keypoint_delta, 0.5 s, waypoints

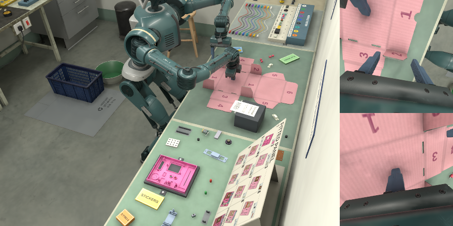R 282 1066 1436, 15 94 32, 38 -35 86, 0. L 225 1018 1567, 1 99 -15, -91 7 40, 78. Base. Camera 1082, -4 67 74, 100 6 0

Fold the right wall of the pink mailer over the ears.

R501518500498501500498501500 L503520500498499500498500499 B500500500
